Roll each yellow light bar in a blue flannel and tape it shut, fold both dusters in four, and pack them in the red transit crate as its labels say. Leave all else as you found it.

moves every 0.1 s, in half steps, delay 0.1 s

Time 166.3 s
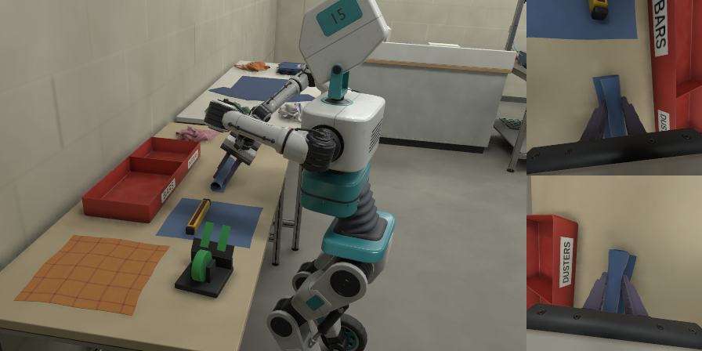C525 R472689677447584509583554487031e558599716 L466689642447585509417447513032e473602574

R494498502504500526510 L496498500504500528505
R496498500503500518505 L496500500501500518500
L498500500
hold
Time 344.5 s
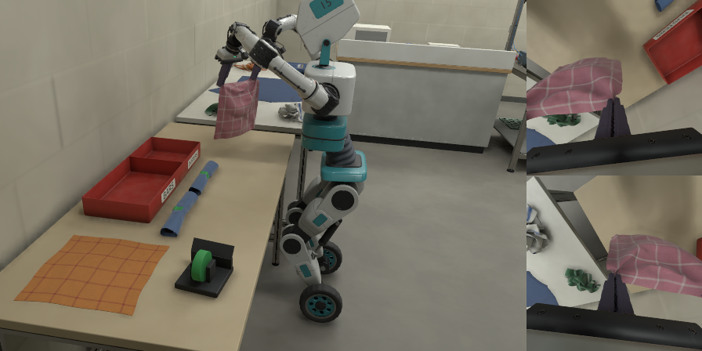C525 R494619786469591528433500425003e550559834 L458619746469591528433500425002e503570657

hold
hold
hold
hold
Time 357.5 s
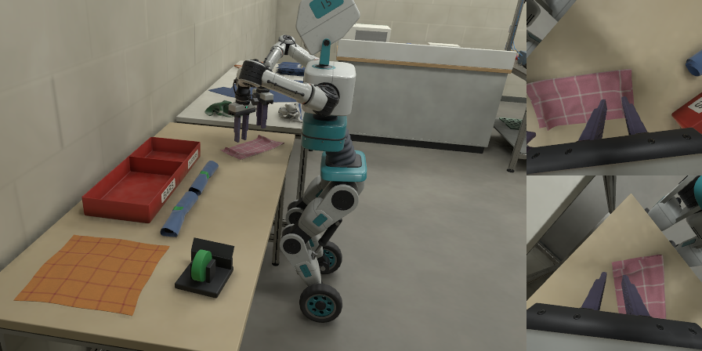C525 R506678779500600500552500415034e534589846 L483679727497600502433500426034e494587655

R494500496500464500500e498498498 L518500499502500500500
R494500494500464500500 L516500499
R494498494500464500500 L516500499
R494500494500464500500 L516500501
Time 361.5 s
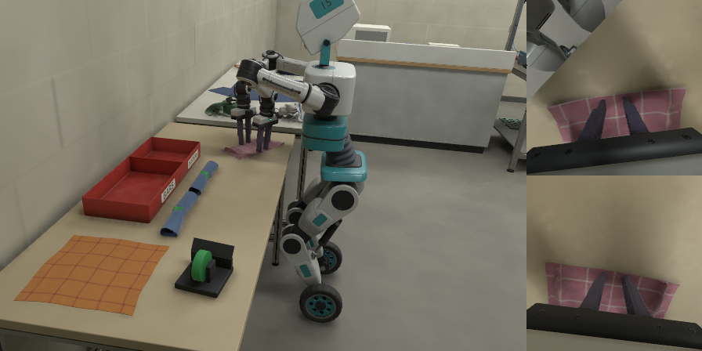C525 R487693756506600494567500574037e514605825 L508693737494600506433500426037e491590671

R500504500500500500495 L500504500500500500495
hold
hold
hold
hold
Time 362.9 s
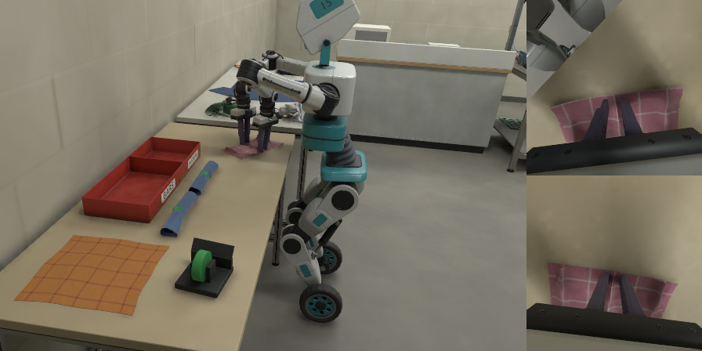C525 R487693756507600494567500574020e514605825 L508693737493600506433500426020e491590671

hold
R500504500500500500496 L500504500500500500495
hold
hold
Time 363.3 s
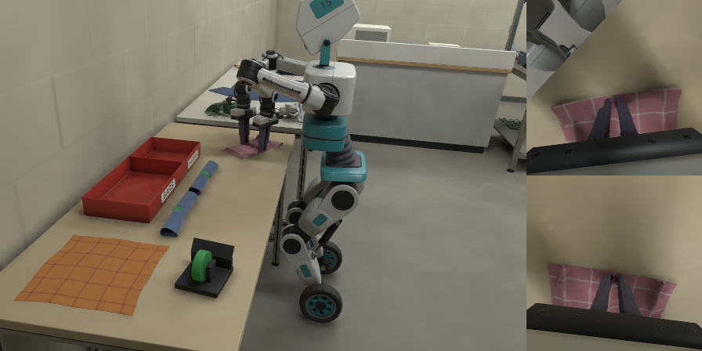C525 R487693756506600494567500574016e514605825 L508693737493600506433500426016e491590671

R500504500500500500495 L500504500500500500496
hold
hold
R500504502500500500497 L500504500500500498497
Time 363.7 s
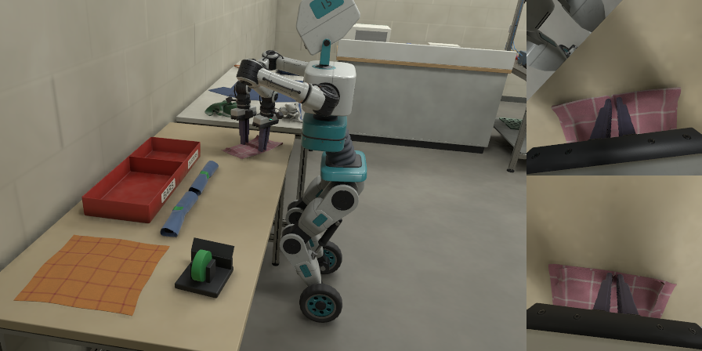C525 R487693756506600494567500574012e514605825 L508693737493600506433500425012e491590671

hold
hold
hold
R500504500500500498497 L500504500500500500497
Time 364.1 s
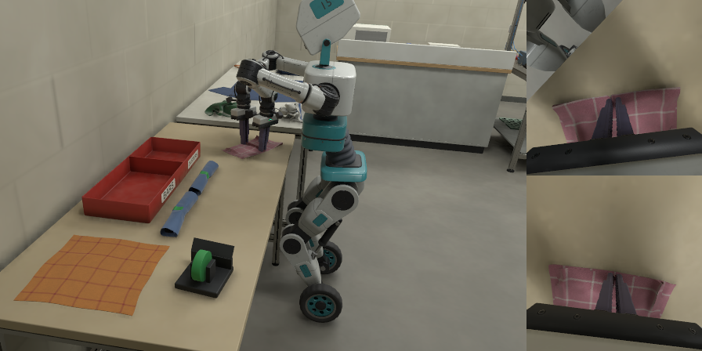C525 R487693756506600494567501574007e514605825 L508693737494600506433500426008e491590671

hold
R502504502502500500505 L500504498500500500503
hold
R500504500500500500495 L500504500500500500495
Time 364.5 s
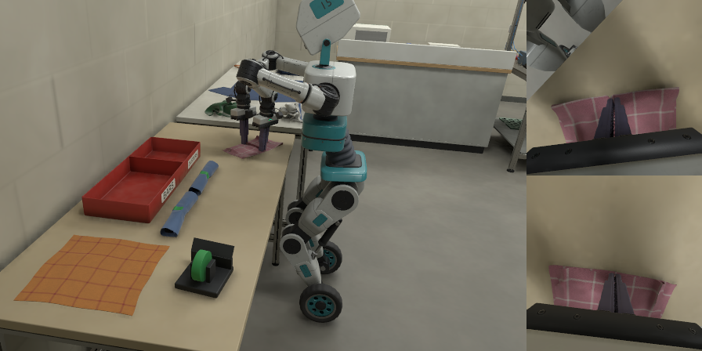C525 R487693756506600494567500574003e514605825 L508693737493600506433500425004e491590671

hold
hold
hold
hold
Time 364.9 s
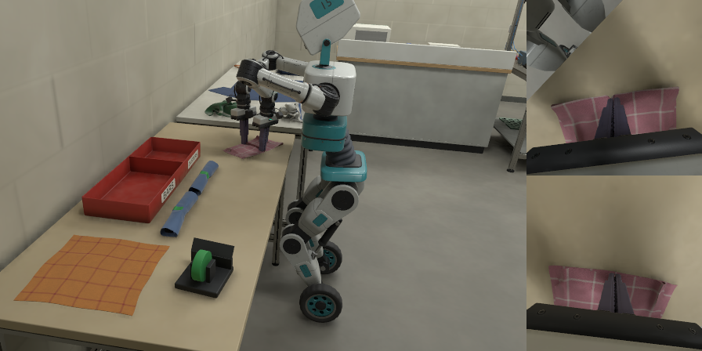C525 R487693756506600494567500574002e514605825 L508693737493600506433500425002e491590671

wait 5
R500504502500500498510
R500504502500500498506
hold
hold
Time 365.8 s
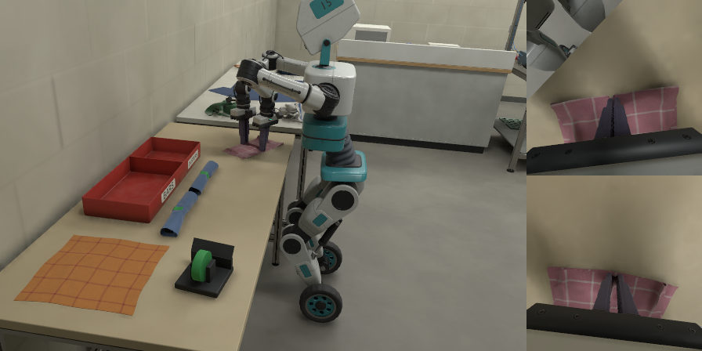C525 R487693756507600494567500574012e514606825 L508693737493600506433500425002e491590671

hold
hold
R502504500500500500507
hold
hold
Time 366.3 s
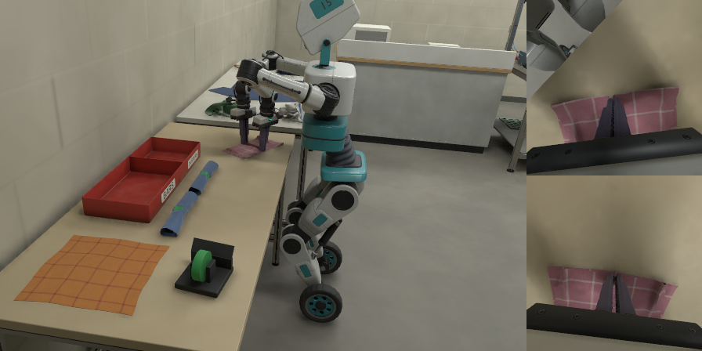C525 R487693756506600494567500574006e514606825 L508693737493600506433500425002e491590671

hold
R500504502500500500507
hold
hold
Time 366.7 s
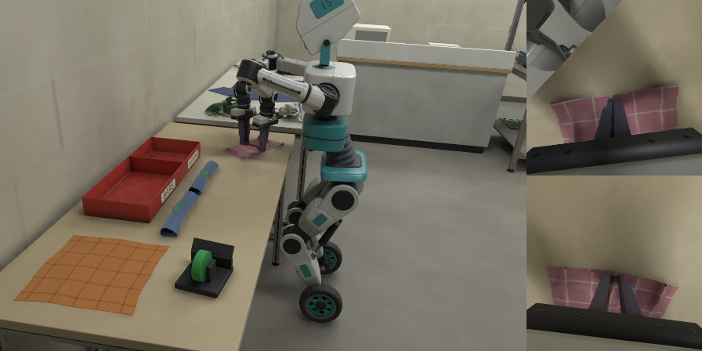C525 R487693756506600494567501574020e514606825 L508693737493600506433500425002e491590671

hold
R500504500502500500507
hold
hold
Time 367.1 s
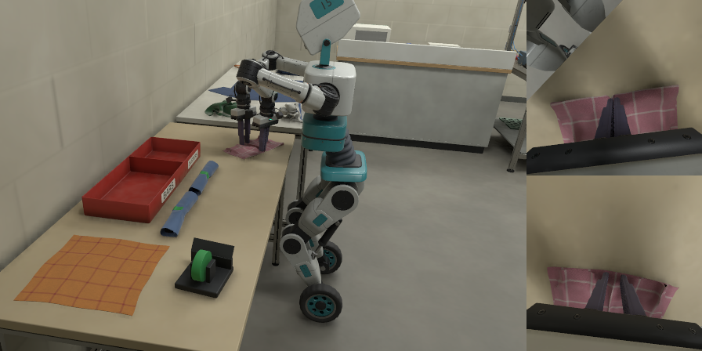C525 R487693756506600494567500574027e514606825 L508693737493600506433500425002e491590671

hold
R500502502500500498507
hold
hold
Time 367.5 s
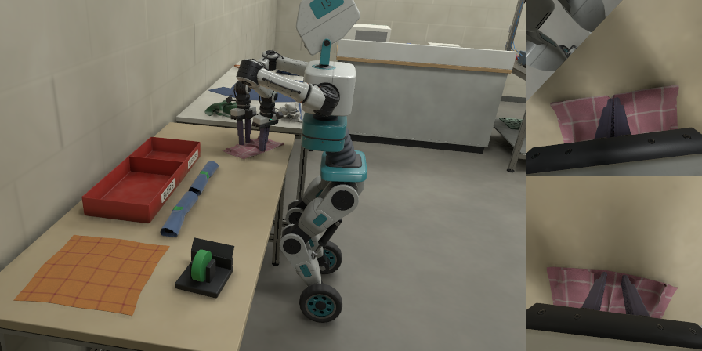C525 R487693756507600494567500574034e514606825 L508693737493600506433500425002e491590671

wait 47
R500504500500500500506
hold
hold
hold
hold
hold
hold
hold
hold
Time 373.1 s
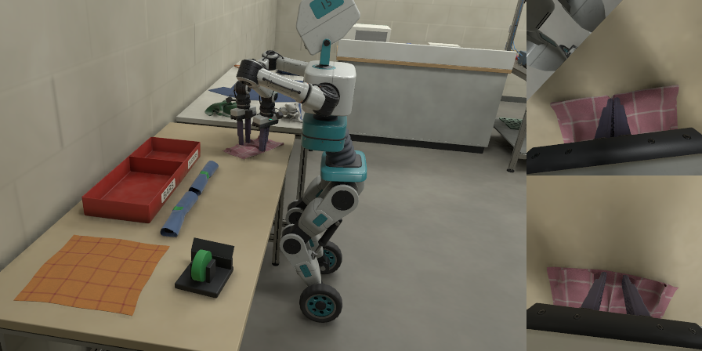C525 R487693756506600494567500574039e514606825 L508693737493600506433500425002e491590671

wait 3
R500500500
R500494500
R500494502498500498500
R496496504496500496500
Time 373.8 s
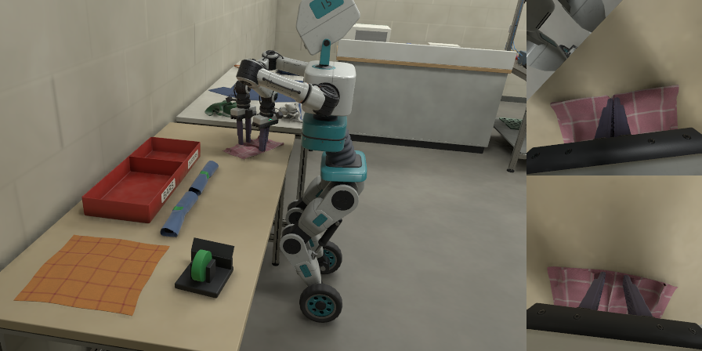C525 R487693756507600494567500574040e514605826 L508693737493600506433500425002e491590671

R494498504494500494500
R492500504494500492500
hold
R498500502498500498500
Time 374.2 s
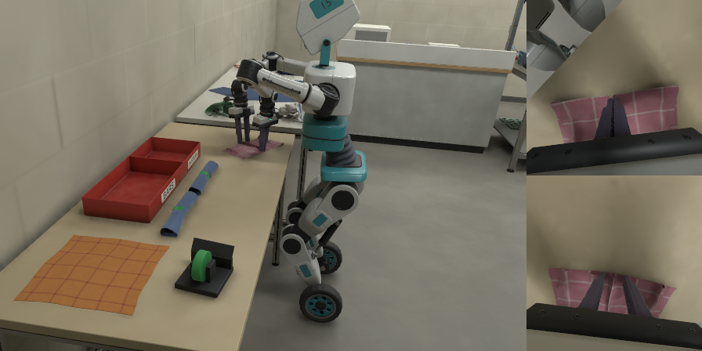C525 R486692757511599490567500574040e515607827 L508693737493600506433500425002e491590671

hold
hold
R500502500
hold
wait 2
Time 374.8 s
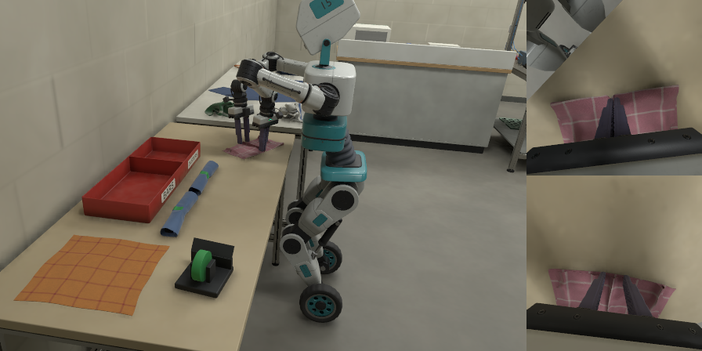C525 R486693757511599489567500574040e515608827 L508693737493600506433500425002e491590671

R500502500
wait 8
R502500500494500492500
R502500500489500487500
R500502500491500491500
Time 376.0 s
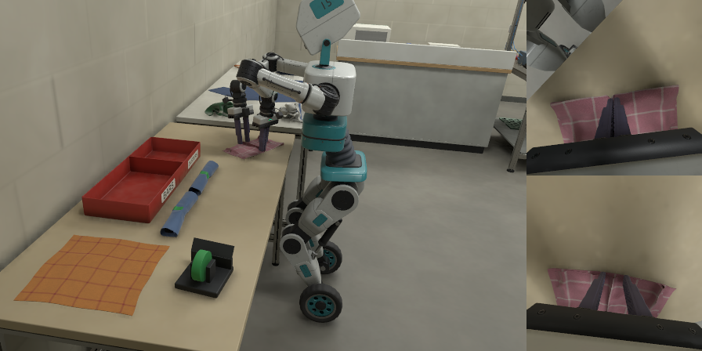C525 R486693757517598485567500574040e515610828 L508693737493600506433500425002e491590671

R500506500
R500506500
R500506500
R500506500500500500495
hold
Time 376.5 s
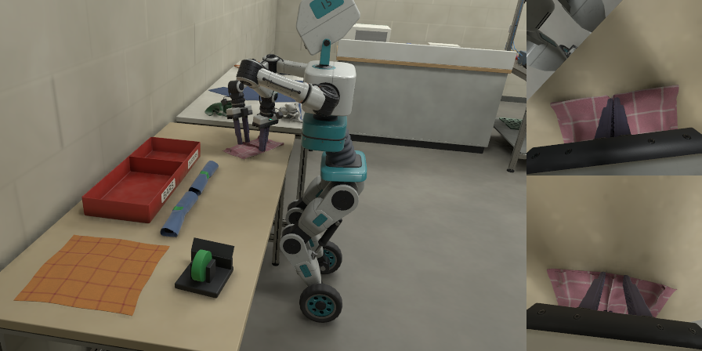C525 R486693757518597484567500574040e516611829 L508693737493600506433500425002e491590671

hold
hold
R500504502500500500495
hold
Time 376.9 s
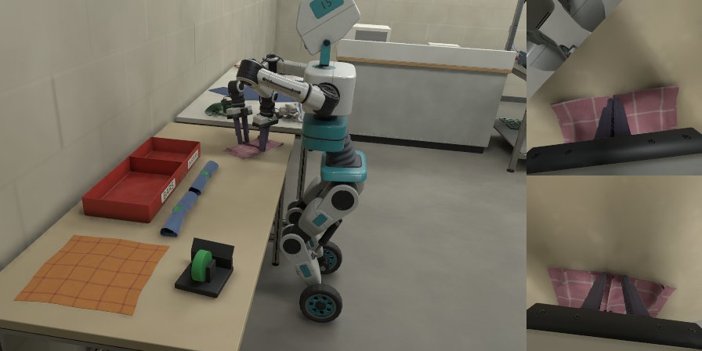C525 R486693757518597483567501574030e516611829 L508693737493600506433500425002e491590671

hold
R502506500502500500496
hold
hold
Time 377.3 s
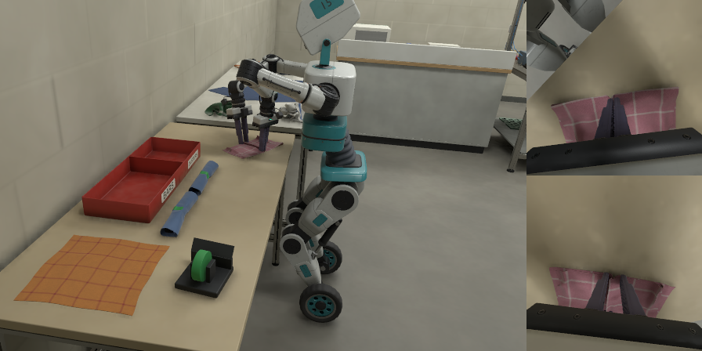C525 R486693757517597484567500574026e515611829 L508693737493600506433500425002e491590671

R500506502500500498495
hold
hold
hold
R500506500500500500496
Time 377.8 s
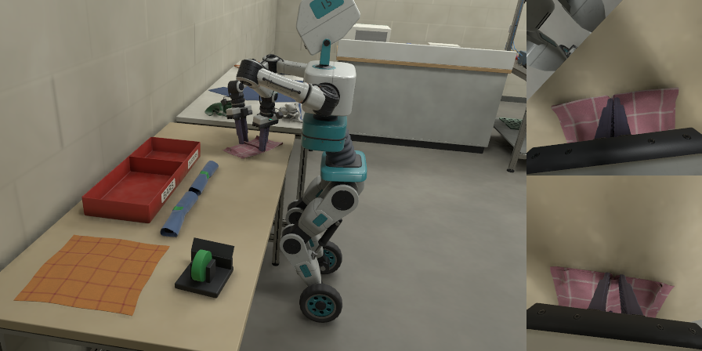C525 R486693757518597483567500574021e515611829 L508693737493600506433500425002e491590671

hold
hold
hold
R502506502502500500495
hold
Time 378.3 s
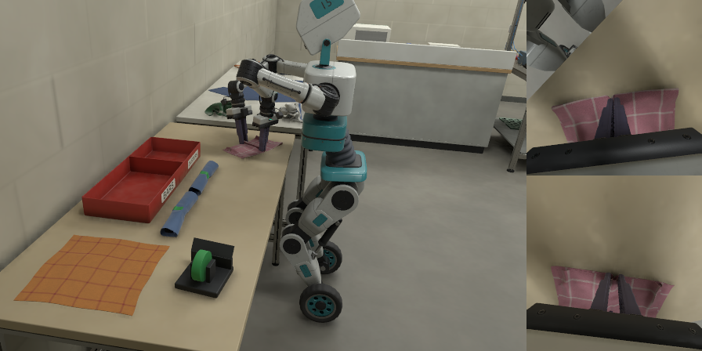C525 R486693757518597483567501574012e516611829 L508693737493600506433500425002e491590671

hold
hold
R500506502500500498497
R500506502500500498497
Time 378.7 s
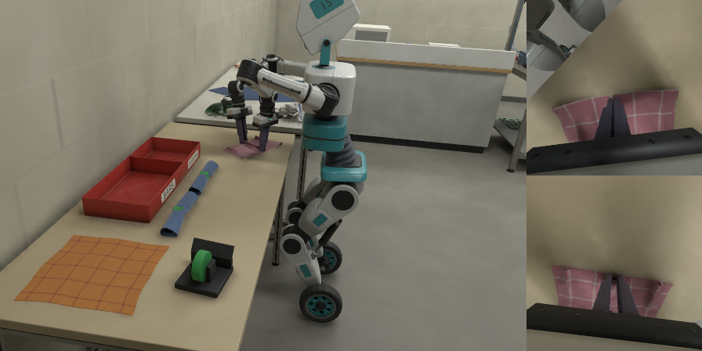C525 R486693757518597483567500574011e515611829 L508693737493600506433500425002e491590671

hold
hold
R502506502502500500496
hold
hold
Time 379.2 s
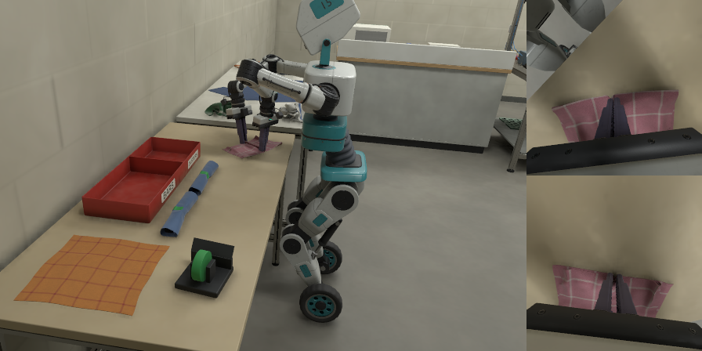C525 R486693757518597484567500574009e515611829 L508693737493600506433500425002e491590671

hold
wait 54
R500496502 L500496498e504490500
R500486502e500486498 L500486498
R500480500 L500480500
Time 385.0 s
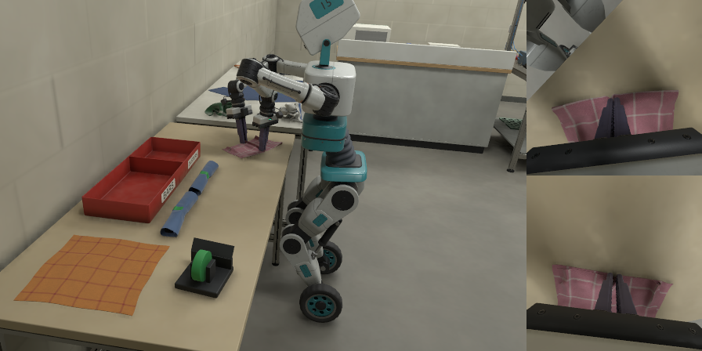C525 R486692757518597484567500574009e516610829 L508692737493600506433500425002e492588671

R502478498 L500476500
R500476500 L500474500
R500470500 L500472500
R500464500500500502500 L502466500
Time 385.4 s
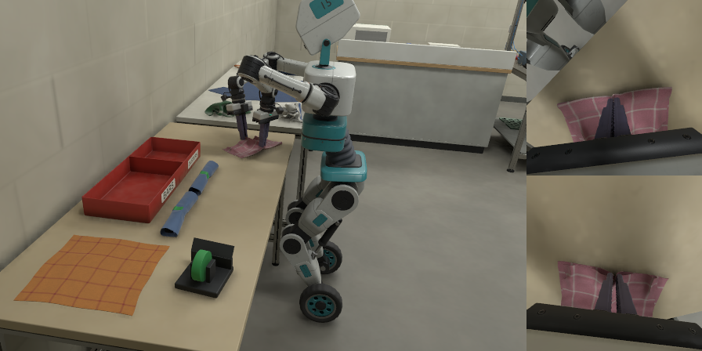C525 R486686757518597484567500574009e516607829 L508686737493600506433500426002e493585669

R500458500502500504500 L500458500
R500452500504500504500 L500450500
R500448500504500504500e504466496 L500448500
R500446500504500504500e506462496 L500446500
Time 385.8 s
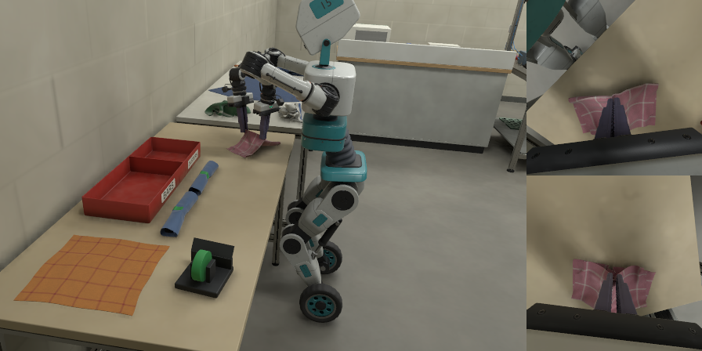C525 R486676757515598486567500574009e517601829 L508676737493600506433500426002e495580665

R500446500504500504500e506466496 L500446500
R500448500e506470496 L500448500
R500448498502500502500 L500448500
R500446500504500504500 L500446500
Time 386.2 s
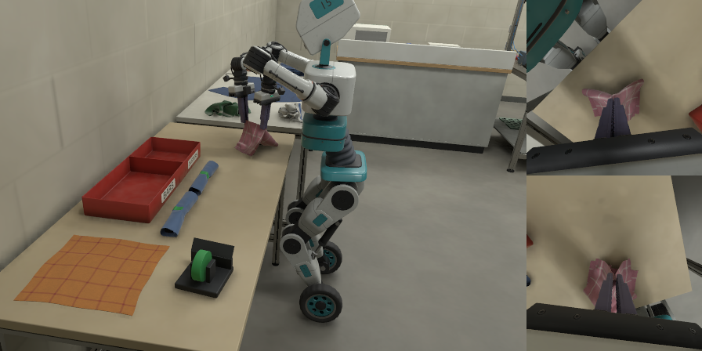C525 R486664757512599489567500574009e518594828 L508664737493600506433500426002e498576662

R500450500504500504500 L500450500e515478491
R500470500 L500470500
hold
hold
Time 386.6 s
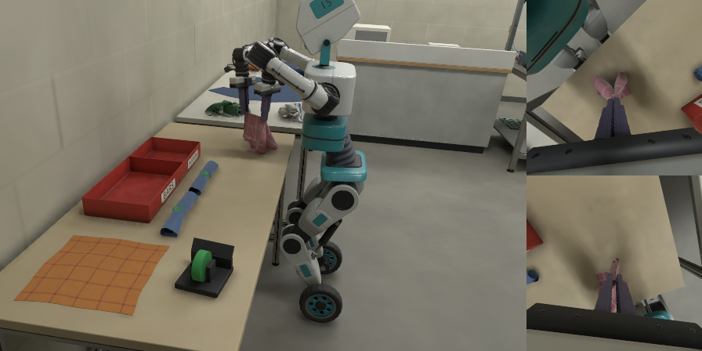C525 R486657757511599491567500574009e519590827 L508657737493600506433500426002e501573660

hold
hold
hold
hold
